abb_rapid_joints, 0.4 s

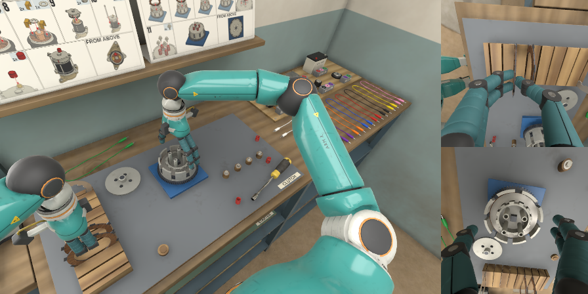R joints 140 52 -99 79 -64 85 39, 577 -104 130, -2 -1 -100, -97 -23 2, 126, tips 0 -72 145, 12 71 146, -12 71 147. L joints 132 80 -83 116 -70 91 65, 453 205 134, 0 0 -100, 100 1 0, 0, tips 0 8 145, 12 -7 147, -12 -8 146. Torso joints 346. Base. Camera 130 133 692, 50 -47 -73, -60 -79 9
T_ROB_R: MoveAbsJ [140.0,52.1,-98.9,79.2,-63.9,85.5,39.1], vmax, fine, tool0;
T_ROB_R: g_MoveTo 126.1;
T_ROB_R: Set_thumb [0.0,-72.3,145.1];
T_ROB_R: Set_index [11.5,71.3,146.5];
T_ROB_R: Set_middle [-11.5,70.8,146.7];
T_ROB_L: MoveAbsJ [131.7,80.3,-83.0,116.2,-69.6,90.6,64.9], vmax, fine, tool0;
T_ROB_L: g_MoveTo 0.0;
T_ROB_L: Set_thumb [0.0,8.1,145.1];
T_ROB_L: Set_index [11.5,-7.4,146.5];
T_ROB_L: Set_middle [-11.5,-7.9,145.8];
Set_torso [345.7];
Set_base [0.0,0.0,0.0];

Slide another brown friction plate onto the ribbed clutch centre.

T_ROB_R: MoveAbsJ [140.7,52.0,-98.5,78.4,-63.5,86.7,38.8], vmax, fine, tool0;
T_ROB_R: g_MoveTo 125.9;
T_ROB_R: Set_thumb [0.0,-72.1,145.1];
T_ROB_R: Set_index [11.5,71.2,146.6];
T_ROB_R: Set_middle [-11.5,70.7,146.7];
T_ROB_L: MoveAbsJ [136.0,80.2,-82.8,113.5,-66.2,94.1,63.8], vmax, fine, tool0;
T_ROB_L: Set_thumb [0.0,-0.3,141.6];
T_ROB_L: Set_index [11.5,-0.6,143.7];
T_ROB_L: Set_middle [-11.5,-2.9,143.5];
